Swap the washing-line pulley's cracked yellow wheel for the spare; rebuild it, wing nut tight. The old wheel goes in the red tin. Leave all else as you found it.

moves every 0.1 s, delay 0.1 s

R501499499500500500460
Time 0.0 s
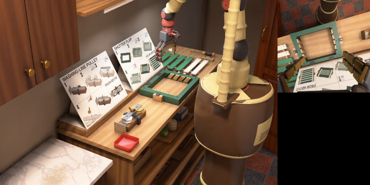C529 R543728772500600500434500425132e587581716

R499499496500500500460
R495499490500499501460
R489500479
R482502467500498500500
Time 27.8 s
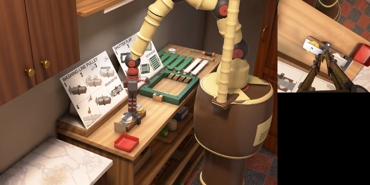C529 R493762681500600500525500403016e547602677

R502498500500445500500
R502498500500444500500
R502498500500444500500
R502498499500445500500
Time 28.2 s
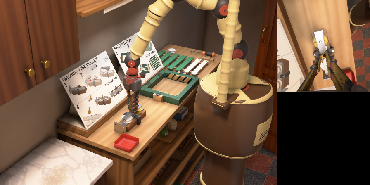C529 R493762681500600500588500452016e547602678

R502498499500445500500
R502498499500444500500
R502498499500444500500
R502498499500445500500
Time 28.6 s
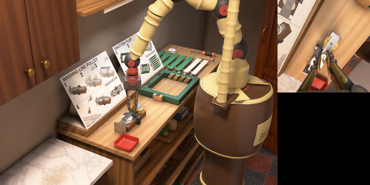C529 R493762681500600500595500532016e547602677

R502498499500445500500
R502498499500446500500
R502498499500452500500
R502498499500462500536
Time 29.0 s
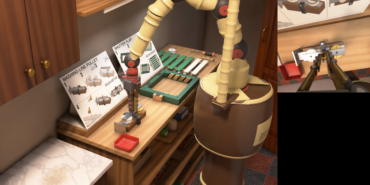C529 R493762681501600500545500589016e547602677

R502498499500477500500
R502498499500490500500
R502498499500498500500
R502498499500504500500
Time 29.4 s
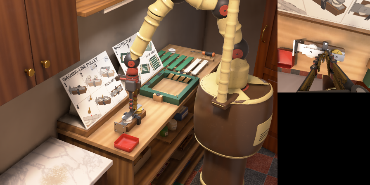C529 R493762680501600500524500597018e547602677

R502498500500517500500
R501498501500531501500
R500498501500544501500
R501498501500551500500
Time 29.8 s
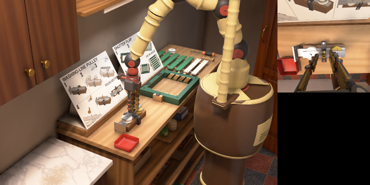C529 R493762680500600500562500579050e547602677

R501498500500554500500
R501498500500555500500
R501498500500555500500
R501498501500555500500
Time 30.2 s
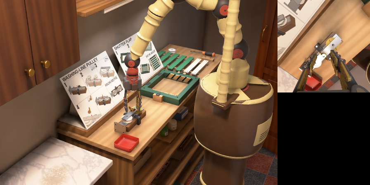C529 R493762680500600500600500509052e547602677

R501499501500555500500
R502499500500555500500
R502498500500555500500
R502498500500555500500
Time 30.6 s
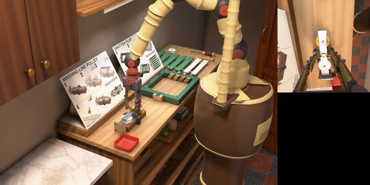C529 R493762681500600500574500433052e547602677

R501498501500555500500
R502498501500555500500
R502498500500555500500
R502498500500555500500
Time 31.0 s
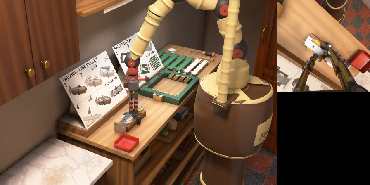C529 R493762681500600500501500400052e547602678

R502498500500555500500
R502498500500555500500
R502498499500555500500
R502498499500555500500
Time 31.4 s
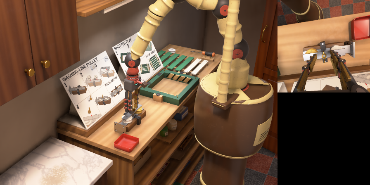C529 R493762681500600500427500431052e547602677

R501498500500555500500
R501499500500555500500
R502499500500555500500
R502498499500555500500
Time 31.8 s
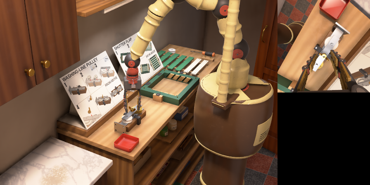C529 R493762681501600500400501506052e547602677

R501498499500555501500
R501498500500555501500
R502498500500555500500
R501498500500553500460
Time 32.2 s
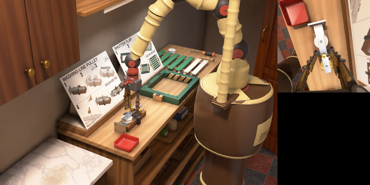C529 R493762680500600500437500578052e547602677

R501498500500547500460
R501498500500538500460
R501498500500523500500
R502499500500510500460
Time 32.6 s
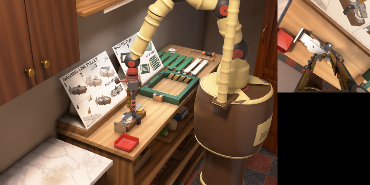C529 R493762680500600500487500599039e547602677

R502499500500502500461
R502498500500500500500
hold
hold
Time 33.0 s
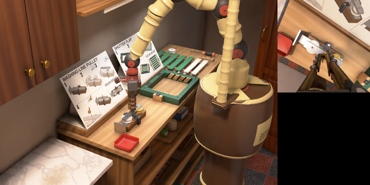C529 R493762681501600500490500599017e547602677

hold
hold
R502498499500485500500
R502497499500470500500
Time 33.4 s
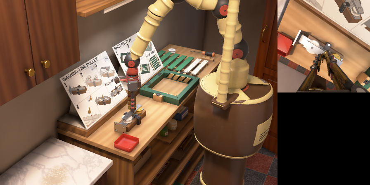C529 R493762681501600500482500598016e547602677

R502497499500458500500
R502497499500451500500
R502497499500447500500
R502497499500447500500
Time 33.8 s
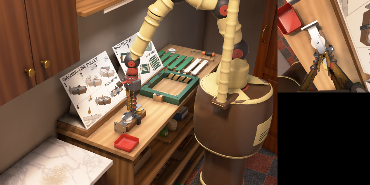C529 R493762681500600501424500565016e547602677

R502497500500447500500
R503497500500446500500
R503497500499446500500
R502497500499446500500
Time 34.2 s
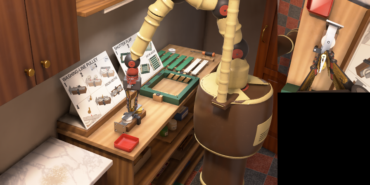C529 R493762681500600500400500492016e547602677

R502496500500446500500
R502496500500447500500
R502496500500447500500
R502496500500446500500
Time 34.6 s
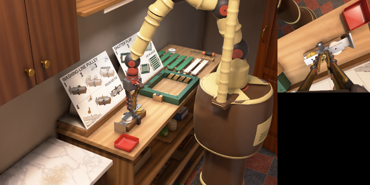C529 R493762681500600500435500424016e548602677

R502496500500446500500
R502496500500447500500
R502496500500447500500
R502496500500448500500
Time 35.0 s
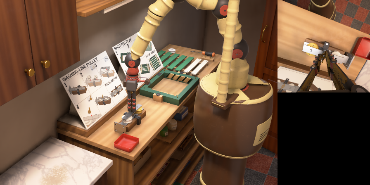C529 R493761681500600500508500400016e548601677

R501498500500454500500
R501499500500464500500
R501499500500479500500
hold
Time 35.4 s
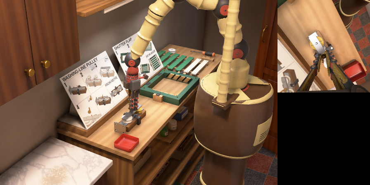C529 R493761681500600500557500418016e548602678

hold
hold
R502493501500500500500
R503488503500499500500
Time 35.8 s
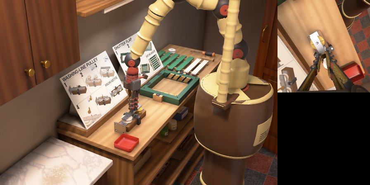C529 R493761681500600500558500419016e548601678

R509488512500495500500
R516491524500491500500
R522494537500486500500
R526497545500483500500
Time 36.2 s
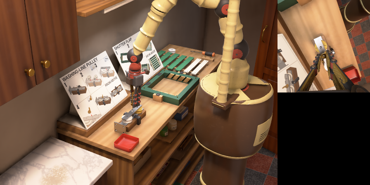C529 R498757690500600499568500427016e552598683

R528502547501482500500
R527508545501482500500
R523522537501485500500
R517536527501489500500
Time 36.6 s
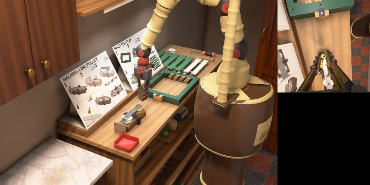C529 R509762709500600498584500446016e555599695

R510540515502493500500
R505536506
R502525501501499500500
R503516500
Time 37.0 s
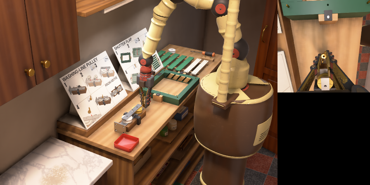C529 R511777713501600500588499452016e548611700

R502508500
R502505500500500501512
hold
hold
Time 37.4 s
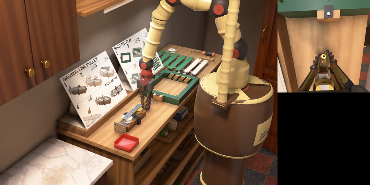C529 R511780713500600500588500452016e547613701

hold
hold
hold
hold
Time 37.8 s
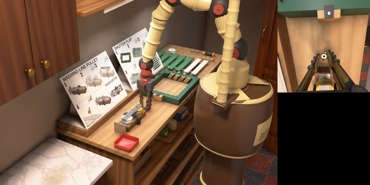C529 R511780713500600500588500452028e547613701

hold
R502491500
R501482500
R500467499
R499457495500500500516
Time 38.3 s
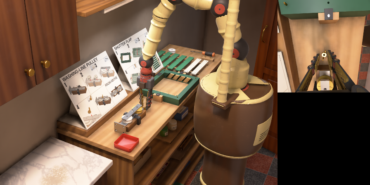C529 R511773713500600500588500452028e550607699

R493454485
R487460473
R480473462
R476487456
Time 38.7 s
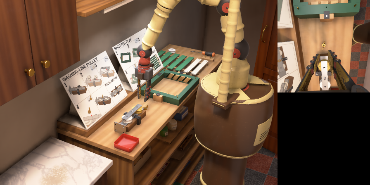C529 R506757703499600500588501452040e556596690

R474497453
R475502454
R481508462
R488513473
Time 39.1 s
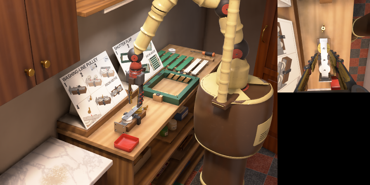C529 R495758684500600501588500452044e550599679

R495514486
R499512495499500500468
R501508499
R501504500
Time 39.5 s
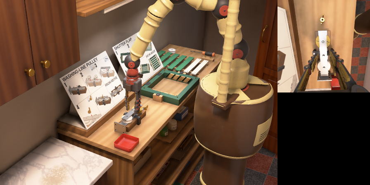C529 R493764681501600500588499452044e546604677

hold
hold
R502499499
hold
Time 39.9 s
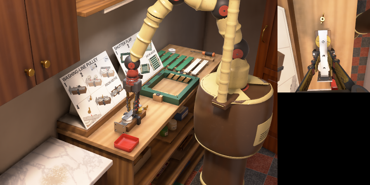C529 R493764681500600500588500452028e546604677

hold
R502493500
R502486500
R504480498
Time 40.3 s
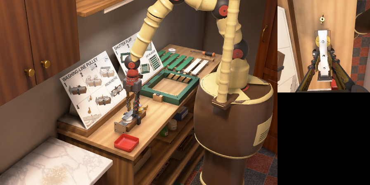C529 R493762681500600500588500452028e547602677

R509477496
R523482488
R534488481
R541501478
